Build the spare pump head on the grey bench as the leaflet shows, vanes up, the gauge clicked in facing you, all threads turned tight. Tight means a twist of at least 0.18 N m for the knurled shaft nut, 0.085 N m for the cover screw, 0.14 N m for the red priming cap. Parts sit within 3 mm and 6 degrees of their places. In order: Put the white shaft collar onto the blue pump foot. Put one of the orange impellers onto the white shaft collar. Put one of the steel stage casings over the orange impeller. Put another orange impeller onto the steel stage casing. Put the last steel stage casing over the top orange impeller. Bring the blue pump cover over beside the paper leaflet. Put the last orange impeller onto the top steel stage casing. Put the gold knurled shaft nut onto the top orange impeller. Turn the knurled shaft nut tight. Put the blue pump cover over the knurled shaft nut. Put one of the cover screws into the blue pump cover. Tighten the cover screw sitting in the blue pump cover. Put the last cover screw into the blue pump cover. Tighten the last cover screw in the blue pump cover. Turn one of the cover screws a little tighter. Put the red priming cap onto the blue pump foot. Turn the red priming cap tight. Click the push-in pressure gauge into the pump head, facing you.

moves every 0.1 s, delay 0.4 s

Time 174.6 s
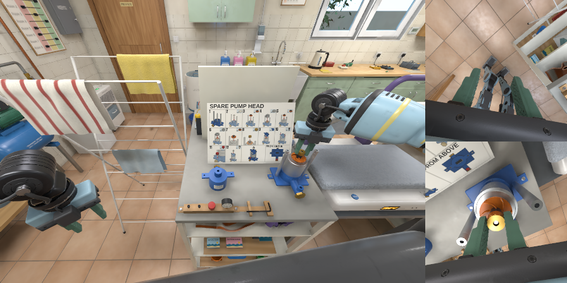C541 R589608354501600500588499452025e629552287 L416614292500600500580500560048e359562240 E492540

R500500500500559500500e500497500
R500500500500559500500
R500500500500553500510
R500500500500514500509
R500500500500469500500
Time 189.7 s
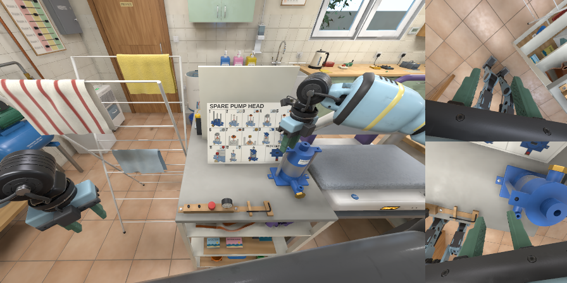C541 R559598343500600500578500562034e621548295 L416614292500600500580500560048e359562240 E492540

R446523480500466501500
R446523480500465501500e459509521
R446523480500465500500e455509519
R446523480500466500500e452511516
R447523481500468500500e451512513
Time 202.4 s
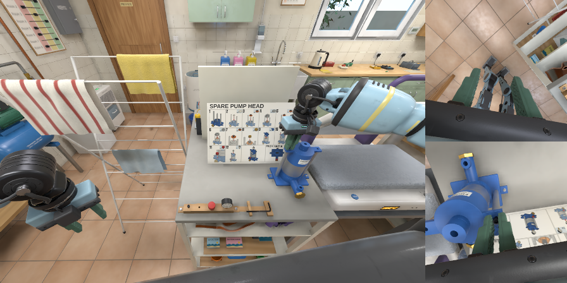C541 R574601354500600500401500515009e623549293 L416614292500600500580500560048e359562240 E492540

R499499500500558500500
R499499500500557500500
R499499500500557500500e500497500
R499499500500558500500
R499499500500558500500
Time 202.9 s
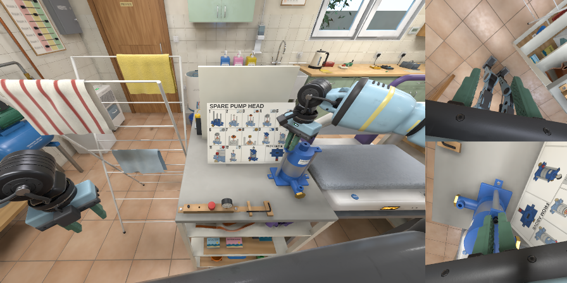C541 R574601354500600500479500598009e623548293 L416614292500600500580500560048e359562240 E492540

R499499500500559500500
R499499500500559500500e500497499
R499499500500559500500
R499499500500558500500
R499499500500557500500
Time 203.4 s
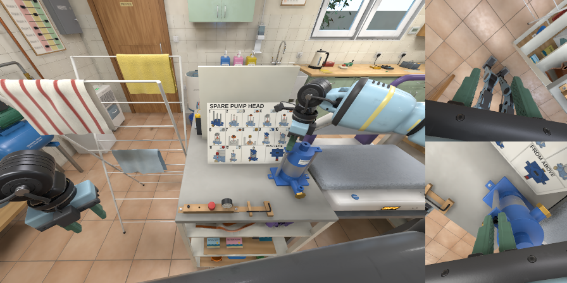C541 R574601353500600500570500571009e623548293 L416614292500600500580500560048e359562240 E492540

R499499500500557500500e501497499
R499499500500558500500
R499499500500558500500
R499499500500559500500
R499499500500558500500e500497500
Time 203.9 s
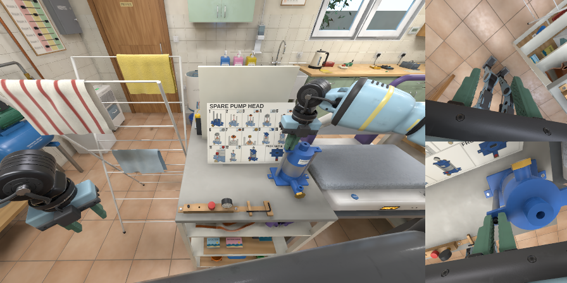C541 R574601354500600500595500470009e623547293 L416614292500600500580500560048e359562240 E492540

R499499500500557500500
R499499500500557500500
R499499500500558500510
R499499500500528500500
R499500499500480500500e500498499
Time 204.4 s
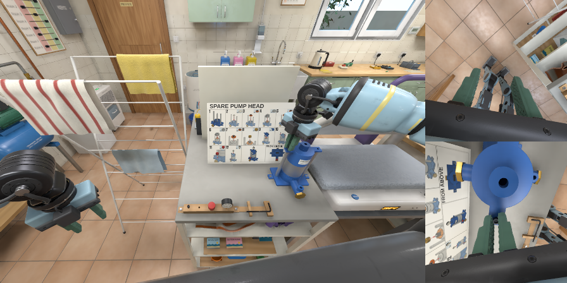C541 R574601353500600500516500401009e623546292 L416614292500600500580500560048e359562240 E492540

R501501499500450500500
R501500500500441500500
R501501500500441500500
R500500500500441500500
R500499500500442500500e500498500
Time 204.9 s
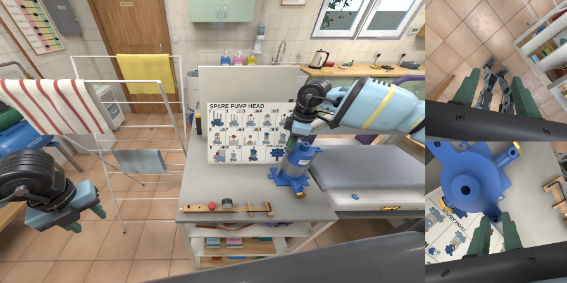C541 R574600354500600500494500400019e623546293 L416614292500600500580500560048e359562240 E492540

R500500500500443500500
R500500501501443500500
R500500500500442500500
R500500500500442500500
R500500500500441500500e500499500
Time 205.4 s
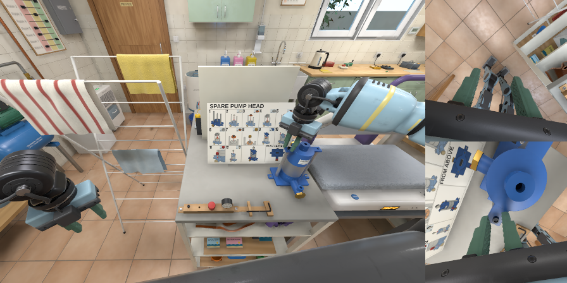C541 R574601353500600500581500441019e623547293 L416614292500600500580500560048e359562240 E492540

R500500500500441500500
R500499500500441500500
R500500500500441500500
R500500500500441500500e501499499
R500500500500441500500
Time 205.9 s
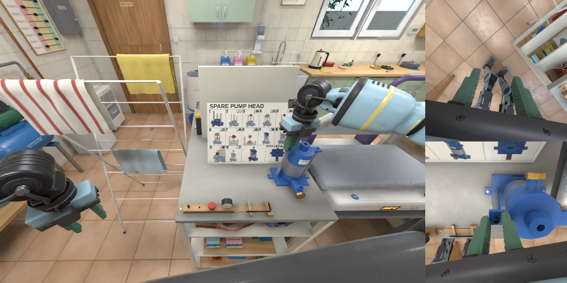C541 R574601353500600500584500555019e623547293 L416614292500600500580500560048e359562240 E492540

R500499500500441501500
R500500500500442500500
R500500500500443500500e500499500
R500500500500443500500
R500500500500443500500
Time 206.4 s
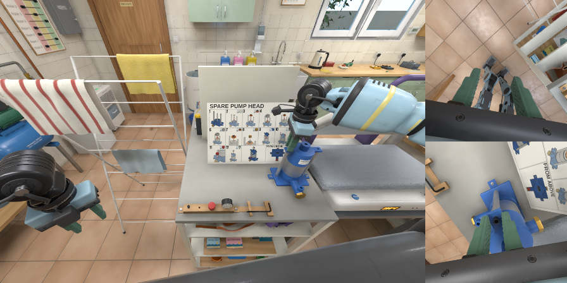C541 R574600353500600500487500599019e624548293 L416614292500600500580500560048e359562240 E492540

R500500500500442500500
R500500500500441500500e499499500
R500500500500441500500
R500500500500441500500
R500501500500452500500
